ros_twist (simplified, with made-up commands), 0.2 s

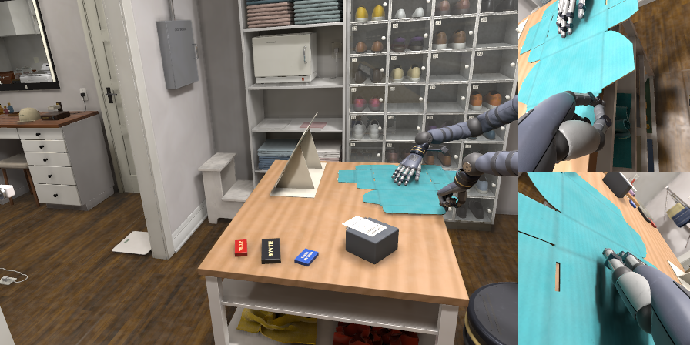R 545 -102 811, 14 15 -98, 37 91 19, 30, tips 56 104 74, 27 143 97, 4 153 102, -17 145 97, -39 122 87. L 410 253 858, -10 13 -99, -55 82 16, 0, tips 33 -78 95, 28 -107 123, 5 -40 64, -10 -37 59, -22 -37 54. Base. Camera 648 1600 1523, 31 -88 -36, -95 -31 -7

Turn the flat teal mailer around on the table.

right_twist: {linear: {x: 0.000, y: 0.000, z: 0.000}, angular: {x: 0.00, y: 0.00, z: 0.00}}
right_gripper: {position: 0.027}
right_thumb: {thumb_x: 0.000, thumb_y: 0.000, thumb_z: 0.000}
right_index: {index_x: -0.002, index_y: 0.001, index_z: 0.005}
right_middle: {middle_x: 0.000, middle_y: -0.005, middle_z: 0.002}
right_ring: {ring_x: 0.000, ring_y: 0.000, ring_z: 0.000}
right_little: {little_x: 0.000, little_y: 0.000, little_z: 0.000}
left_twist: {linear: {x: 0.123, y: 0.082, z: -0.002}, angular: {x: -0.03, y: -0.05, z: 0.29}}
left_gripper: {position: 0.000}
left_thumb: {thumb_x: 0.000, thumb_y: 0.000, thumb_z: 0.000}
left_index: {index_x: 0.000, index_y: 0.000, index_z: 0.000}
left_middle: {middle_x: 0.000, middle_y: 0.000, middle_z: 0.000}
left_ring: {ring_x: 0.000, ring_y: 0.000, ring_z: 0.000}
left_little: {little_x: 0.000, little_y: 0.000, little_z: 0.000}
cmd_vel: {linear: {x: 0.000, y: 0.000}, angular: {z: 0.00}}
